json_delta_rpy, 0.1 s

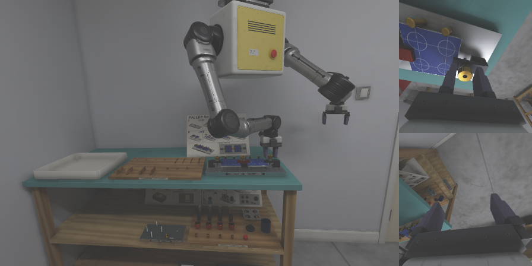R -120 -560 1037, 1 0 -100, -76 -65 -1, 94. L -53 -113 904, -1 -1 -100, -49 -87 1, 35. Base. Camera -714 638 1228, 87 -45 -20, -47 -88 -4

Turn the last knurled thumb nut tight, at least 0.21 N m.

{"left": {"rotation": {"roll": 0.0, "pitch": 0.1, "yaw": 11.1}}}
